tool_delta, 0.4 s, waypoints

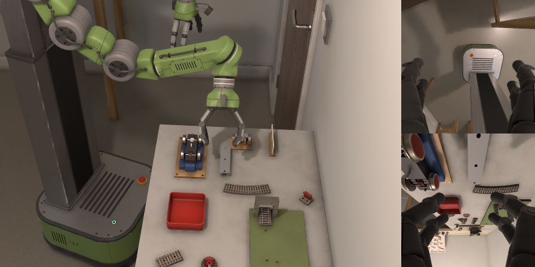R 64 1044 1115, -4 80 -60, 100 1 -6, 67, tips 19 -42 147, 18 41 147, -18 41 147, -18 -41 147. L -42 988 1567, 0 100 0, -38 0 -93, 126, tips 18 74 147, 18 -74 147, -18 -74 147, -18 74 147. Base. Camera 1148, 0 67 74, 100 -1 0

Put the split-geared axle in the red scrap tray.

R498413499500504500501t500500500i500501500m500501500r500500500 L500500500500500500500 B500500500
